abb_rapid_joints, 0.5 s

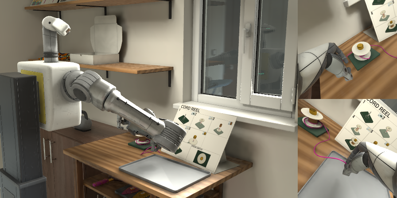R joints 32 56 -65 130 15 -74 81, 526 -186 71, -1 7 -100, 100 5 0, 0, tips 19 44 123, 20 55 123, 7 48 67, -11 47 60. L joints 54 61 -64 104 -126 47 -123, 604 172 102, -5 -22 -97, -99 16 1, 7, tips 17 -34 122, 18 -68 124, 7 -47 80, -11 -43 71. Torso joints 803. Base. Camera -669 -1404 673, 67 72 -19, 73 -68 -1
T_ROB_R: MoveAbsJ [32.2,56.1,-65.4,129.6,14.9,-73.6,81.3], vmax, fine, tool0;
T_ROB_R: g_MoveTo 0.0;
T_ROB_R: Set_thumb [18.6,44.3,122.6];
T_ROB_R: Set_index [19.8,55.0,123.1];
T_ROB_R: Set_middle [7.2,48.4,67.5];
T_ROB_R: Set_ring [-10.7,47.1,60.2];
T_ROB_L: MoveAbsJ [53.5,61.5,-64.4,103.7,-126.4,47.4,-122.7], vmax, fine, tool0;
T_ROB_L: g_MoveTo 7.4;
T_ROB_L: Set_thumb [17.0,-34.0,122.0];
T_ROB_L: Set_index [18.0,-67.8,124.1];
T_ROB_L: Set_middle [7.1,-47.2,80.0];
T_ROB_L: Set_ring [-10.7,-43.3,71.1];
Set_torso [803.1];
Set_base [0.0,0.0,0.0];

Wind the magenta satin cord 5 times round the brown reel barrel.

T_ROB_R: MoveAbsJ [34.9,63.9,-62.9,120.7,23.2,-61.3,71.3], vmax, fine, tool0;
T_ROB_R: Set_thumb [20.2,59.3,116.1];
T_ROB_R: Set_index [22.4,42.4,115.9];
T_ROB_R: Set_middle [7.1,48.4,67.4];
T_ROB_L: MoveAbsJ [55.0,57.1,-65.9,86.6,-122.1,42.2,-130.9], vmax, fine, tool0;
T_ROB_L: g_MoveTo 7.7;
T_ROB_L: Set_thumb [16.8,-34.0,122.0];
T_ROB_L: Set_index [17.7,-68.2,124.0];
T_ROB_L: Set_middle [7.0,-47.5,79.7];
T_ROB_L: Set_ring [-10.7,-43.3,71.2];
Set_base [0.0,-0.1,0.0];
